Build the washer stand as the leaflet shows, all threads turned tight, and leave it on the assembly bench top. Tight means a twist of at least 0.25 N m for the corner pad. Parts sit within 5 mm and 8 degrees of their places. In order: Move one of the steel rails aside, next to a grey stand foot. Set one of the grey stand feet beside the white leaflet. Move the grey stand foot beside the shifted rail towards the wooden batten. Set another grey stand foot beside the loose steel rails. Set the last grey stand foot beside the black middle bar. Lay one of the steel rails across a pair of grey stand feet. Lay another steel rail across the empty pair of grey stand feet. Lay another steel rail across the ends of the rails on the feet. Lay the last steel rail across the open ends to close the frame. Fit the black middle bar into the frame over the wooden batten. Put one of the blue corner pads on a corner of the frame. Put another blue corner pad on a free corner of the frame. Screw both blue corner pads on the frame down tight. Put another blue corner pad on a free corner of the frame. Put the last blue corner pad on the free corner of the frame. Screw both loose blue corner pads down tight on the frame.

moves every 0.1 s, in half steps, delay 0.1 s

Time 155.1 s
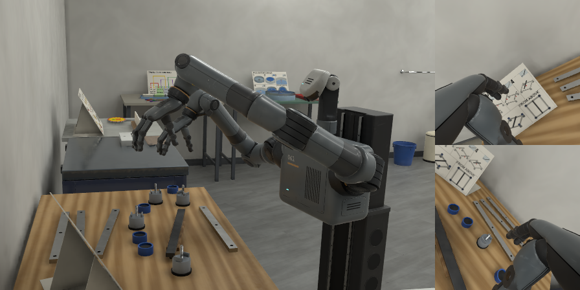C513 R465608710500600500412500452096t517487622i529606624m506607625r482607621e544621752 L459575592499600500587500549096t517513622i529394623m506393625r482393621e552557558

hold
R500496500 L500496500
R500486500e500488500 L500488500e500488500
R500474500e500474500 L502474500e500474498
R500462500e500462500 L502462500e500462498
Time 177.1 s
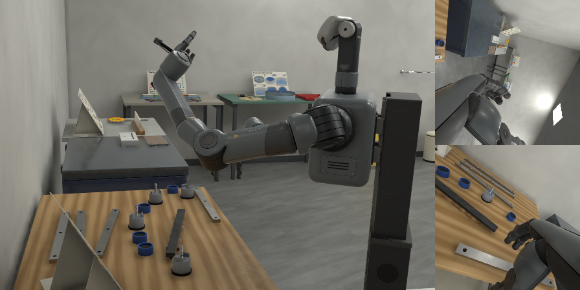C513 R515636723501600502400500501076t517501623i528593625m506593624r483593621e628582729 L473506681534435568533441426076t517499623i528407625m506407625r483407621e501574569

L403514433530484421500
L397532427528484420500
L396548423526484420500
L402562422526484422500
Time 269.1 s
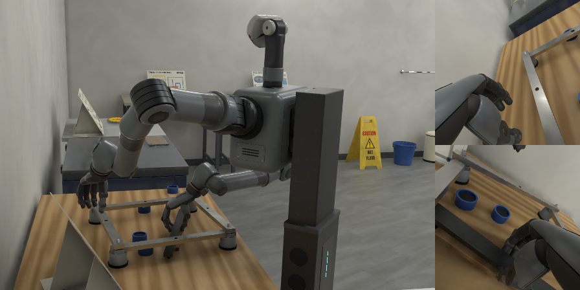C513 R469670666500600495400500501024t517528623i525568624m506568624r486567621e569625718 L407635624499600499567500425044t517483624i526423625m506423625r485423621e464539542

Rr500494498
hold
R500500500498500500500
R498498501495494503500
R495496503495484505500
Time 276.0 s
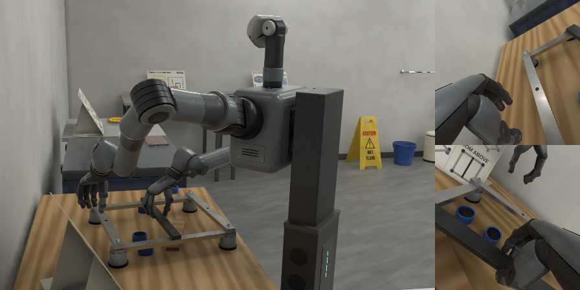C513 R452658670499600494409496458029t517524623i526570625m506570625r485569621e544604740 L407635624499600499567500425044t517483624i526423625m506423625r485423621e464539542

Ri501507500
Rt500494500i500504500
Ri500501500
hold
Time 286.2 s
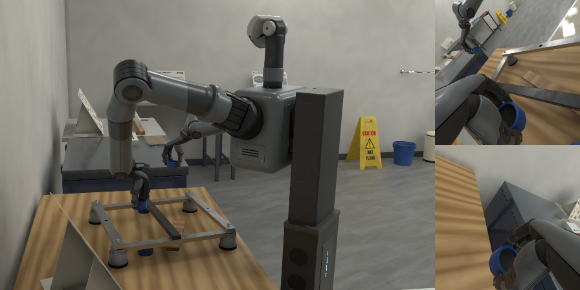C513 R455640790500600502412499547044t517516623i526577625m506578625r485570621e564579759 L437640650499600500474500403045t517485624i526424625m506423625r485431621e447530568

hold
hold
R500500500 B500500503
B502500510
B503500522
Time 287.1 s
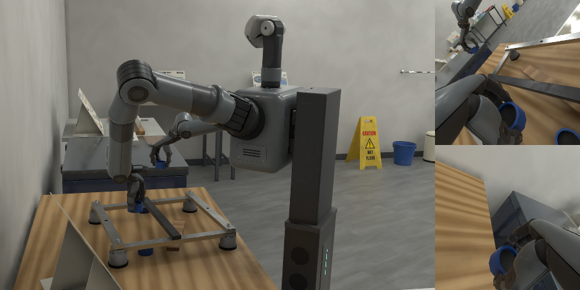C513 R439640781500600501408499539044t517516623i526577625m506578625r485570621e550578760 L434640640499600500483500401045t517485624i526424625m506423625r485431621e451530559

R500498498 L500500498 B510501569
L500500498 B510501574
B510501577
R499500498 B511501579
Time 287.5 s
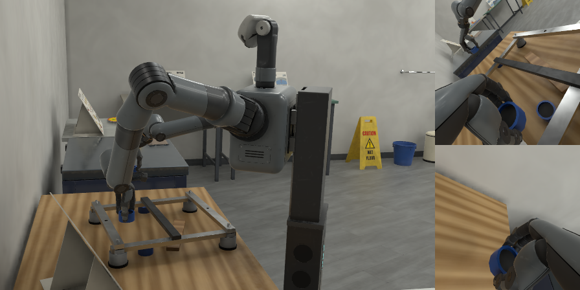C513 R404640752500600501401500517044t517516623i526577625m506578625r485570621e513578756 L431640613499600500506500400045t517485624i526424625m506423625r485431621e469530536

B511501580
B511501578
B510501575
B510501570
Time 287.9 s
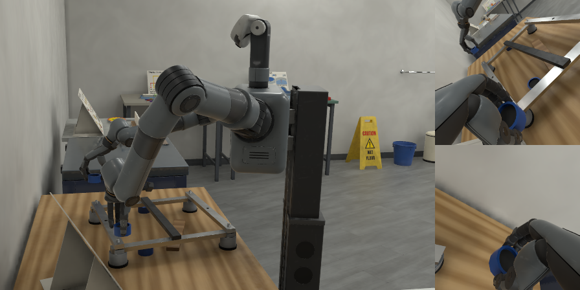C513 R378640720500600501400500496044t517516623i526577625m506578625r485570621e488578748 L434640589499600500527500404045t517485624i526424625m506423625r485431621e484530524

B509501564
B508501555
R501498502 B506501545
L501498502 B504500535
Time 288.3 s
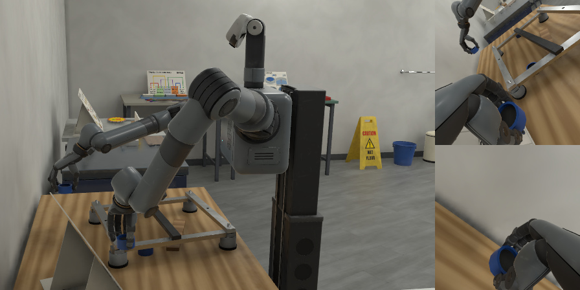C513 R361640685499600501403500477044t517516623i526577625m506578625r485570621e463578734 L441640568499600500545500411045t517485624i526424625m506423625r485431621e503530514

B503500524
R503500505 B502500512
R500500506 L499498504
hold
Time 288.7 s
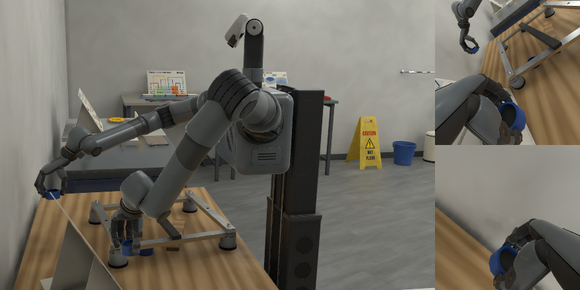C513 R356640670499600501405500470044t517516623i526577625m506578625r485570621e454578727 L445640560499600500552500414045t517485624i526424625m506423625r485431621e511530510

hold
hold
hold
hold
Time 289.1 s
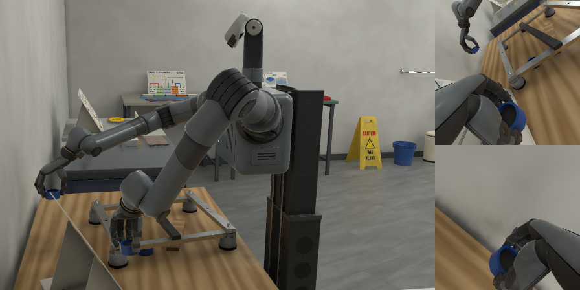C513 R356640671499600501405500470044t517516623i526577625m506577625r485570621e455578728 L445640561499600500552500414045t517485624i526424625m506423625r485431621e510530511

hold
L500500500
hold
hold
R520500511500486500500 L493500521500494500500
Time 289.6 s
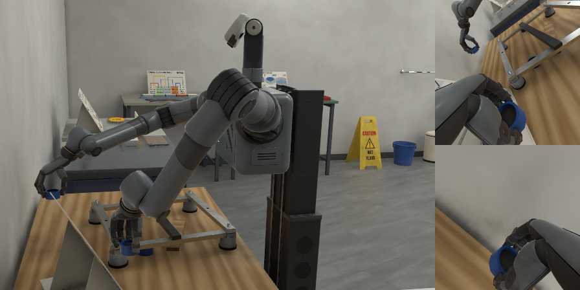C513 R356640671499600501405500470044t517516623i526577625m506577625r485570621e455578728 L445640561499600500552500414045t517485624i526424625m506423625r485431621e510530511

R541502527502470500500 L483502545500488500500
R565504547502452500500 L473504576500482500500
R580506559502438500500 L464504596500478500500
R585508562502430500500 L459506607500474500500
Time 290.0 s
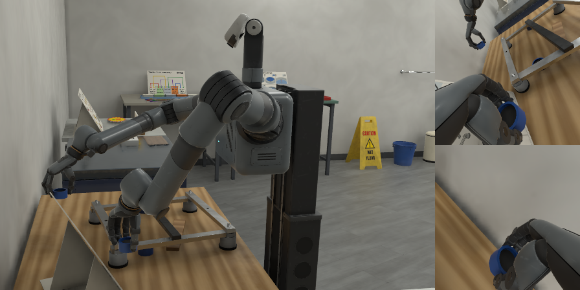C513 R364641676499600503413500451044t517516623i526577625m506577625r485570621e460573735 L441641569499600500558500419045t517485624i526424625m506423625r485431621e505532512

R583508558504428499500 L458508611501470502500
R574508549504430499500 L458510609501468502500e426540539
R564510541502438499500 L461512600501468502500e426536550
R551514533500462500500 L468516581501478502500e439534545
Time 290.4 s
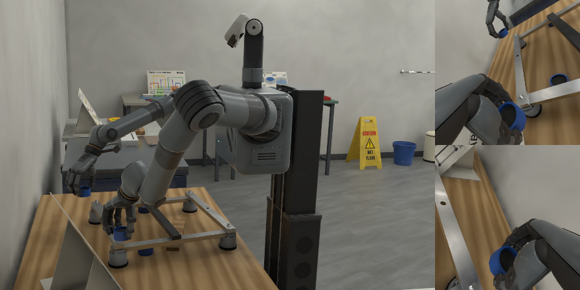C513 R381643689496600505448502415044t517516623i526577625m506577625r485570621e469563744 L432643592500600500574500433045t517485624i526424625m506423625r485431621e490538519

R541518527 L478518554e462532530
R525510516500496498500 L489510526
R509502504 L498504508
hold
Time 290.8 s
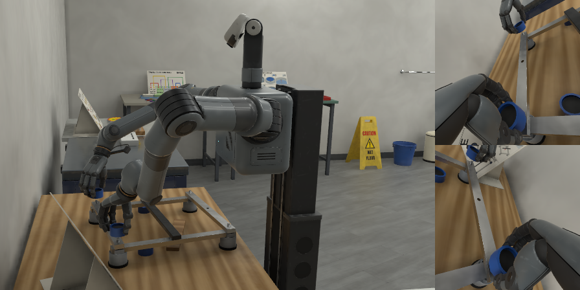C513 R390646695496600504464503407044t517516623i526577625m506577625r485570621e473561746 L428646605499600501580501440045t517485624i526424625m506423625r485431621e480544527

hold
R500500500
hold
hold
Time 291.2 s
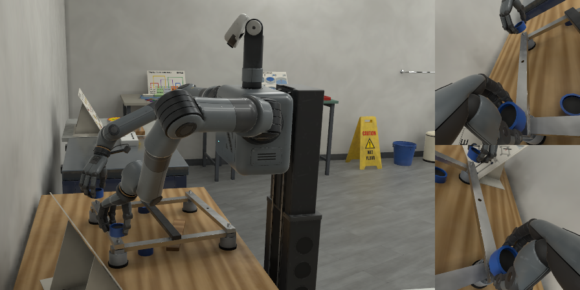C513 R390646694496600505464503407044t517516623i526577625m506577625r485570621e473561746 L427646605499600501580502440045t517485624i526424625m506423625r485431621e480544527

hold
Le503506495
Le513526483
Le521546474
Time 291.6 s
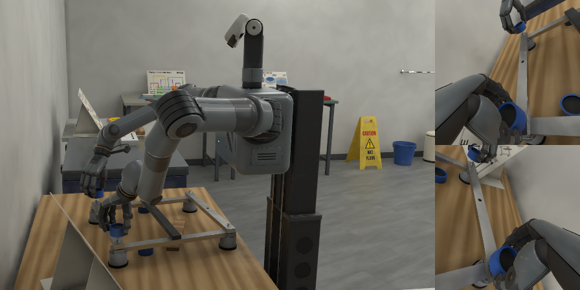C513 R390646694496600505464503407044t517516623i526577625m506577625r485570621e473561746 L427646605498600501580502440045t517485624i526424625m506423625r485431621e481544526

Le526554471
L502498500e527562474
Le531564475
Le531570481
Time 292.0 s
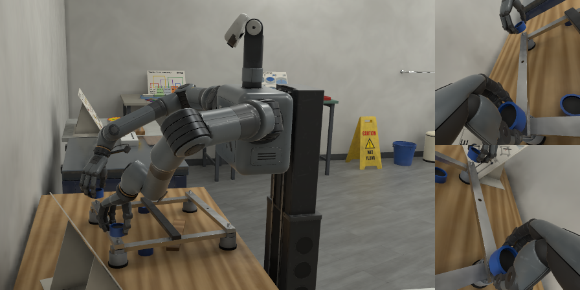C513 R390646694496600505464503407044t517516623i526577625m506577625r485570621e473561746 L427646605499600501580501440045t517485624i526424625m506423625r485431621e486555521

L500498502e535574484
Le535576490
Le539578493
Le539580501
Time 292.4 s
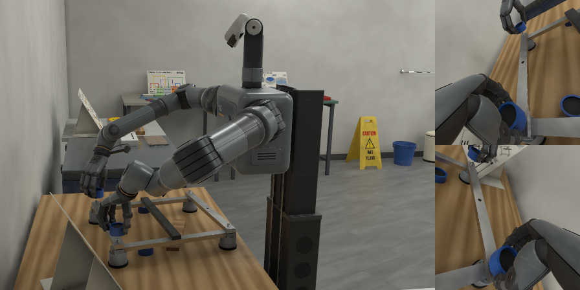C513 R390646694496600505464503407044t517516623i526577625m506577625r485570621e473561746 L427646605499600501580501440045t517485624i526424625m506423625r485431621e493571517

Le541582508
L498498501e542584514
L498498501500500502500e544586523
Le546586532
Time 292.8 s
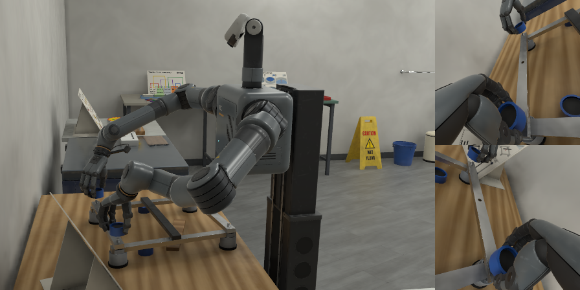C513 R390646694496600505464503407044t517516623i526577625m506577625r485570621e473561746 L427646605499600501580501440045t517485624i526424625m506423625r485431621e504593520

L500498500e547588543
Le544580548
L500500500e527548531
Le509516513
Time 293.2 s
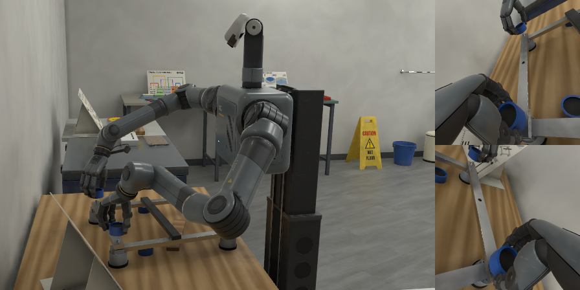C513 R390646694496600505464503407044t517516623i526577625m506577625r485570621e473561746 L428646605499600501580501440045t517485624i526424625m506423625r485431621e512608528

hold
L500498500
hold
Re502510500
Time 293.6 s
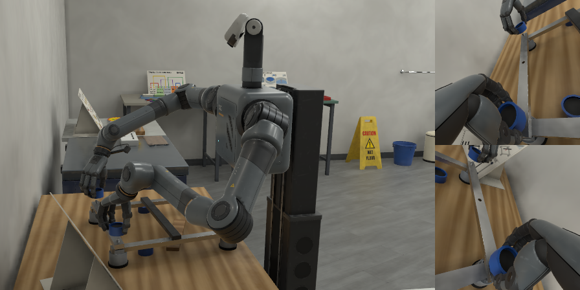C513 R390646694496600505464503407044t517516623i526577625m506577625r485570621e473561746 L427646605499600500580501440045t517485624i526424625m506423625r485431621e512608529

Re508526502
Re516542504
R500500498e518554502 L500500500
R499498498e522556501
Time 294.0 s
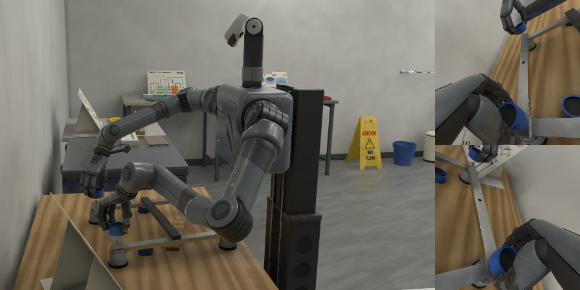C513 R390646694496600505464503407044t517516623i526577625m506577625r485570621e475566746 L427646605499600500580501440045t517485624i526424625m506423625r485431621e512608529

Re522564495
Re523568491
R500500500500500502500e522572485
Re520574478
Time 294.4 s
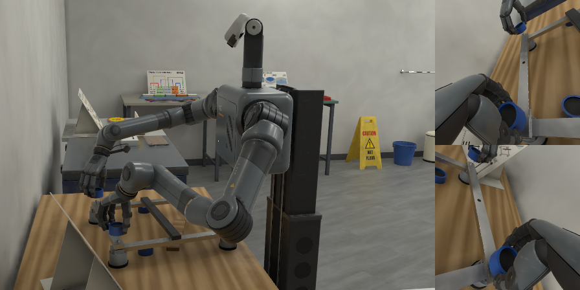C513 R390646694496600505464503407044t517516623i526577625m506577625r485570621e479579746 L427646605499600500580501440045t517485624i526424625m506423625r485431621e512608529

R498498500e518576469
Re514578462 Lt500488499
Re511576455
R500498500e507572446
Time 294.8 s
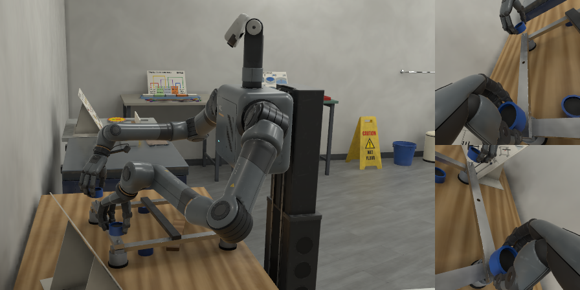C513 R390646694496600504464502407044t517516623i526577625m506577625r485570621e483596739 L427646605499600500580501440045t517485624i526424625m506423625r485431621e512608529

Re505558448
hold
hold
hold
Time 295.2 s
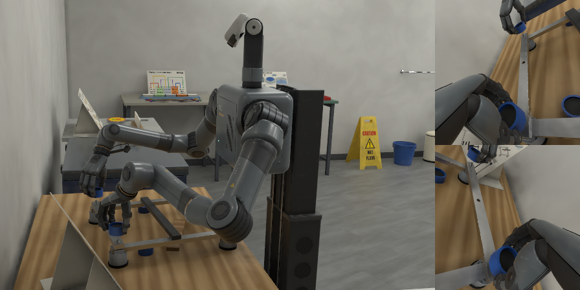C513 R390646694496600504464502407044t517516623i526577625m506577625r485570621e484607730 L427646605499600500580501440045t516485624i526424625m506423625r485431621e512608529

R500508500 L502508500
R500516498 L502516500500500498500t502489499i500507499
R500518498 L502520500
R500516500 L500516500
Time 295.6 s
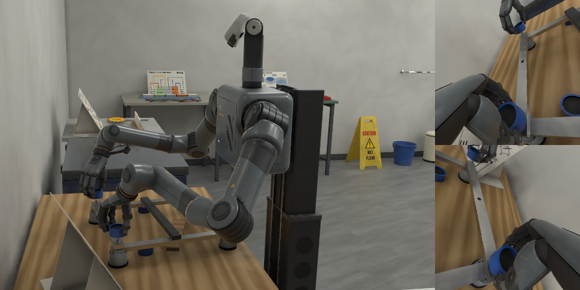C513 R390648694496600504464503407044t517516623i526577625m506577625r485570621e484607730 L428648605499600500580501440045t516485624i526424625m506423625r485431621e512608529

R502512500 L500512500
R502510500 L502510500
R500508500 L502510500
R500508500 L500508498
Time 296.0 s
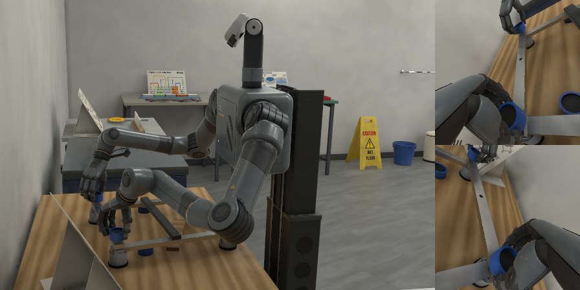C513 R390651694496600504464503407044t517516623i526577625m506577625r485570621e485608730 L428651605500600500580500440045t517485624i526424625m506423625r485431621e513609529

L500504498
R500502500 L500502500
hold
hold
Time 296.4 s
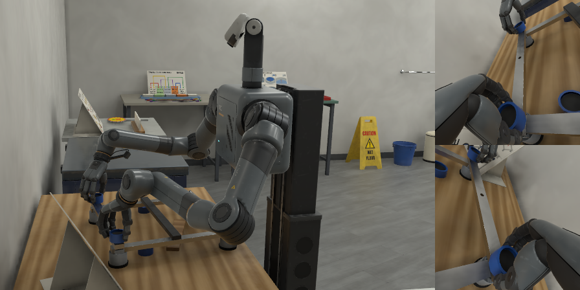C513 R390652694496600504464503407044t517516623i526577625m506577625r485570621e485608729 L428652605500600500580500440045t517485624i526424625m506423625r485431621e513609530

R500500500500520500500 L500502500500520500500
R500502500500544500500 L502502500500542500500
R500502500500568500500e547532485 L502502500500562500500
R498502500500584500500 L500502498500574498500
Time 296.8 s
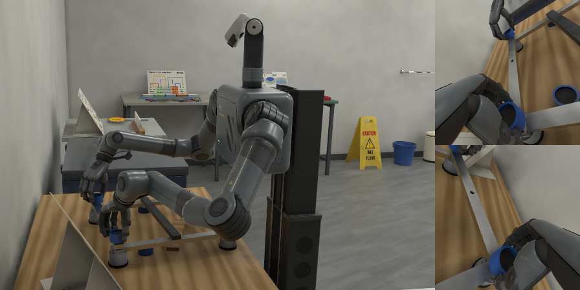C513 R390652694497600505445503417044t516516623i526577625m506577625r485570621e488610729 L428652605500600500566500425045t517485624i526424625m506423625r485431621e511606527

R498502500500594500500 L500502498500582498500e442452492
R500502500502596500500 L500502498500582500500
R500502500502604500500e525552424 L500502500500586500500
R498502500502608500500 L500502500500592498500
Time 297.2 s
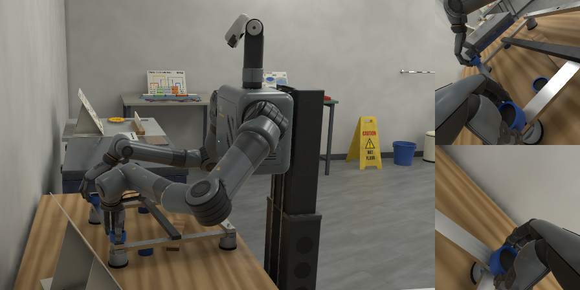C513 R390652694502600506402503482044t516516623i526577625m506577625r485570621e498622717 L428652605500600500504500400045t517485624i526424625m506423625r485431621e495595527

R498502500502612500500 L500502498500600498500
R498502501502614500500 L500502498500608500500
R500504500502610500500 L500502500500614500500
R500504500502604500500e447500433 L500502500500614500500
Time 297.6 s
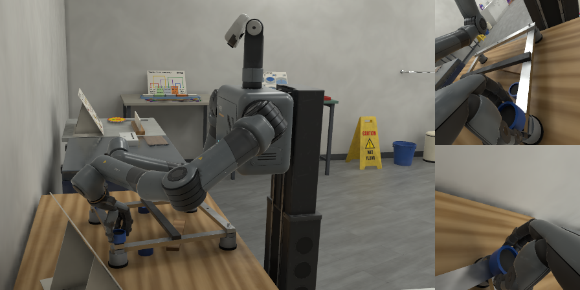C513 R390652694504600504414502551044t516516623i526577625m506577625r485570621e496627701 L428652605500600500441500419044t517485624i526424625m506423625r485431621e484591536

R500504500502600500500e438490452 L500502500500616500500
R500504502500592498500t502510499i500494499m500497500 L500502500498612500500t500491499i500505499m500503499e450464576
R500502500500574498500t501503500i500498500m500499500 L500502500498592500500t500497500i500502500m500501500e459454558
R500502500500548498500t501500500i500501500m500501500r500501500 L500502500498562500500t500501500i500499500m500499500
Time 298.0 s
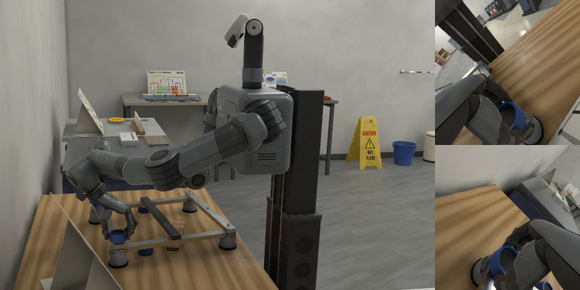C513 R390652694505600501468501595044t516516623i526576625m506577625r485570621e484626688 L428652605501600499401501489045t517486624i526424625m506424625r485431621e471585554

R500502500500510498500t500499500i500502500m500502500r500502500 L500502500500514502500t500501500i500498500m500498500r500498500
R502502500498472500500t500499500i500502500m500502500r500503500 L500502498500466502500t500502500i500498500m500498500r500497500
R502500500498440501500t500498500i500503500m500503500r500503500e541512560 L500500498500424502500t500502500i500497500m500497500r500496500
R502498500498418501500t500495500i501506500m500506500r499507500 L500500500500398502500t500505500i501494500m500494500r499493500
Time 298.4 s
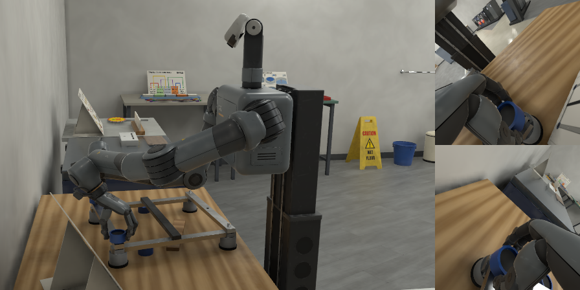C513 R390653694505600500466502594049t516514624i526579625m506579625r485573621e482625686 L427652604500600499401500488049t517487624i526422625m506421625r485428621e469582556

R502498500496408501500t500494500m500504500r499511500 L500498500500388502500m500494500r499488500
R500498500496402501500t501496500m500503500e552494581 L502498499501386502500t500502500m500496500
R500498500496396501500t501499500i500501500 L500498498501386502500m500499500
R502498499496392501500 L500498500502390500500
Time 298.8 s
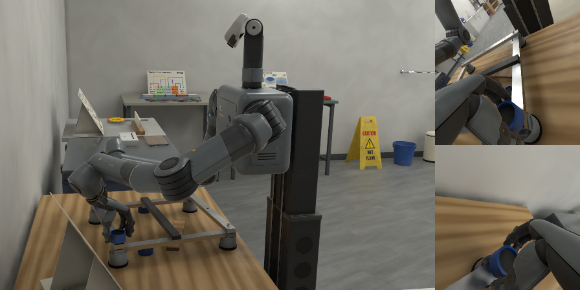C513 R390653694505600501414503551059t517509624i527584625m506584625r484583621e493626702 L428652604499600498442498419058t517491624i527416625m506416625r484417621e478586540

R500496500495390503500 L502498500502398500500
R500496502495392503500 L502498500501406502500
R500496502495396503500 L500498502501412502500
R500498502496400501500 L500498502501416502500
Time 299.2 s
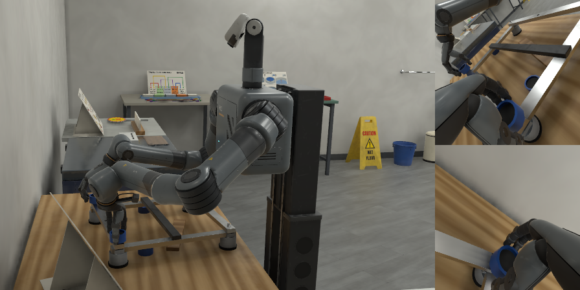C513 R390653694503600502406504466058t517509624i527584625m506584625r484584621e497617724 L427652604500600498519498402058t517491624i527416625m506416625r484416621e495590524

R498498500498404501500 L501498502501418502500
R498496500498406501500e446456528 L501500502501418502500
R498496500496406501500 L501498502501414502500
R498496500496404501500 L501498502501408502500
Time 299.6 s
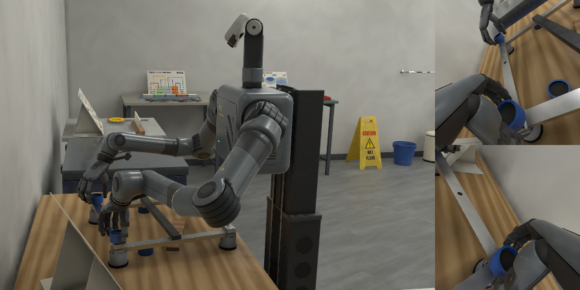C513 R390652694501600502450503413058t517509624i527584625m506584625r484584621e486607731 L428652604501600498572498431058t517491624i527416625m506416625r484416621e506599523

R498496501498398500500 L500498502500400502500
R498496500498392500500 L500498502500392502500
R498496500498388500500 L498498501499388504500
R498496500498392500500t500504500i500498500m500497500r500497500 L498498501500392502500t500498500i500503500m500503500r500503500
